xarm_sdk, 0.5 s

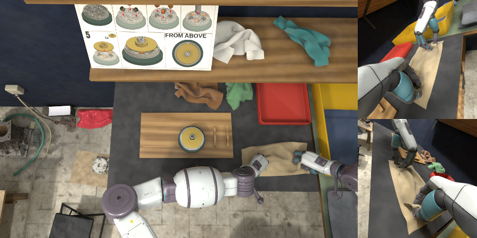R 664 -149 21, 1 2 -100, 53 85 2, 9, tips 22 44 153, 30 73 154, 6 74 154. L 607 65 22, 2 -2 -100, -83 56 -3, 8, tips 22 -45 152, 30 -73 154, 6 -73 154. Base. Camera 458 383 1209, 25 5 -97, 19 -98 0
right.set_servo_cartesian([663.7, -149.4, 21.1, 178.6, -0.1, 148.2])
right.set_gripper_position(67)
right.move_thumb(21.7, 43.9, 152.6)
right.move_index(29.9, 73.2, 153.8)
right.move_middle(5.8, 74.1, 154.1)
left.set_servo_cartesian([607.4, 64.9, 22.0, -178.5, -0.1, -123.7])
left.set_gripper_position(58)
left.move_thumb(21.5, -44.7, 152.4)
left.move_index(30.0, -72.8, 153.9)
left.move_middle(6.1, -73.4, 153.8)
base.move(0.0, 0.0, 0.0)

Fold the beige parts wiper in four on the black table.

right.set_servo_cartesian([660.3, -155.7, 21.2, 178.6, -0.1, 148.2])
right.set_gripper_position(153)
right.move_thumb(21.5, 35.6, 153.2)
right.move_index(29.9, 80.5, 154.6)
right.move_middle(5.9, 80.5, 154.8)
left.set_servo_cartesian([601.9, 68.0, 23.0, -178.5, -0.1, -123.7])
left.set_gripper_position(151)
left.move_thumb(21.4, -35.9, 153.3)
left.move_index(29.9, -80.5, 154.6)
left.move_middle(6.1, -80.3, 154.6)
